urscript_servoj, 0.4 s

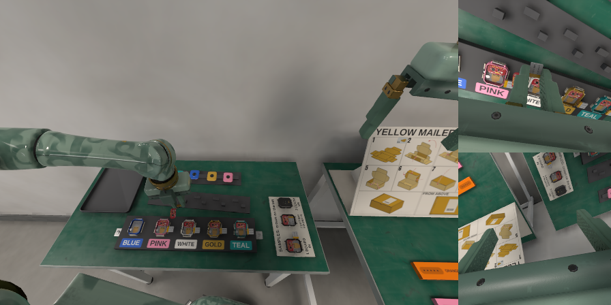R joints 128 48 -95 111 -107 124 -159, 410 -212 399, 0 0 -100, 0 100 0, 110. L joints 81 58 -102 125 95 -85 -65, 359 226 76, -2 -6 -100, 35 -94 5, 16. Torso joints 330. Base. Camera 146 18 585, 66 15 -74, 22 -98 0
servoj([2.2414, 0.8379, -1.6548, 1.9337, -1.8673, 2.1631, -2.7762]) # right
rq_move(0) # right
servoj([1.4160, 1.0062, -1.7733, 2.1742, 1.6599, -1.4852, -1.1353]) # left
rq_move(219) # left
set_torso([0.330])
set_base([0.000, 0.000, 0.0000])

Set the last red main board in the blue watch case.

servoj([1.3915, 1.1357, -1.7999, 2.2984, 1.6148, -1.5895, -1.8678]) # left
rq_move(225) # left
set_base([0.000, 0.000, 0.0002])
